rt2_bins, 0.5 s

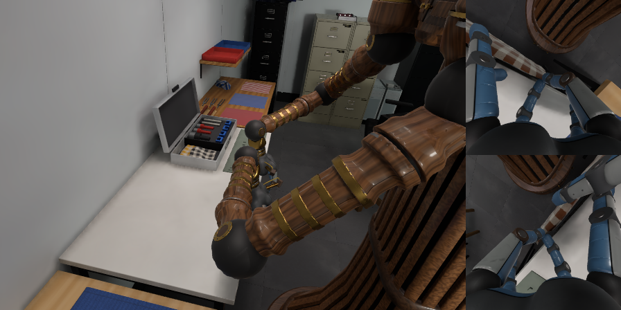R 381 -264 876, -24 5 -97, 95 -18 -24, 0, tips 0 -9 179, 127 0 173, 0 10 179, -115 0 177. L 383 -60 874, -23 5 -97, -96 18 23, 0, tips 0 10 179, 129 0 171, 0 -8 178, -115 0 177. Base. Camera 363 699 1640, 14 -84 -53, -98 -20 6

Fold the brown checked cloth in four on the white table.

0 128 128 128 128 128 128 255 128 128 128 128 128 128 128 128 128 128 128 128 129 128 128 128 128 128 255 128 128 128 128 128 128 128 128 128 128 128 128 128 128 128
